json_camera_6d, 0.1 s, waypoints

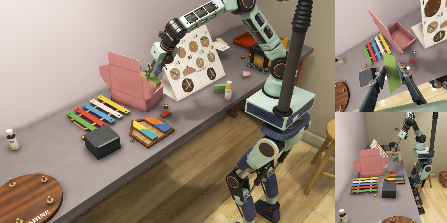R -69 -177 1611, -36 52 77, 81 -22 54, 38. Base. Camera 1124, -2 -81 -59
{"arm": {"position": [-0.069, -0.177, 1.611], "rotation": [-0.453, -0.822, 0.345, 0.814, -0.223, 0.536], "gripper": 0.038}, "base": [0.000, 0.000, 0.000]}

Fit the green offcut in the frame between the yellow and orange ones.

{"arm": {"position": [-0.101, -0.110, 1.648], "rotation": [-0.545, -0.785, 0.296, 0.729, -0.268, 0.630], "gripper": 0.000}, "base": [0.000, 0.000, 0.000]}
